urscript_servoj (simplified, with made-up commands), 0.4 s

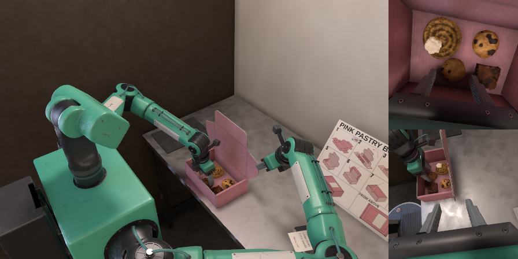R joints 82 33 -81 91 105 -61 -36, 640 -21 239, 3 64 -77, 100 -3 1, 50. L joints 81 47 -106 112 68 -70 68, 531 214 44, 13 0 -99, -4 -100 -1, 68. Torso joints 658. Base. Camera -17 -638 1083, 41 68 -61, 83 -55 -7
right: servoj([1.4305, 0.5815, -1.4110, 1.5901, 1.8370, -1.0613, -0.6347])
right: rq_move(139)
left: servoj([1.4200, 0.8282, -1.8424, 1.9626, 1.1876, -1.2159, 1.1930])
left: rq_move(98)
set_torso([0.658])
set_base([0.000, 0.000, 0.0000])

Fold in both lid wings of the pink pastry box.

right: servoj([1.4311, 0.5803, -1.4107, 1.5894, 1.8372, -1.0626, -0.6337])
left: servoj([1.5583, 0.9259, -1.7895, 2.0724, 1.2829, -1.2719, 1.0792])
set_torso([0.657])
set_base([0.000, 0.000, 0.0002])
